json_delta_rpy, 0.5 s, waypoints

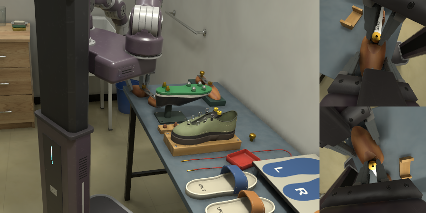R 418 128 861, 0 1 -100, 85 -53 0, 22. L 430 181 823, -18 -69 -70, -97 24 0, 73. Base. Camera -788 -990 1563, 69 57 -44, 67 -74 10

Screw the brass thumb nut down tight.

{"right": {"position": {"x": -0.4, "y": 0.1, "z": 0.0}, "rotation": {"roll": -0.3, "pitch": -0.5, "yaw": 66.5}, "grip": 0.37}, "base": {"forward": -0.1, "left": 0.1, "turn_left": 0.0}}
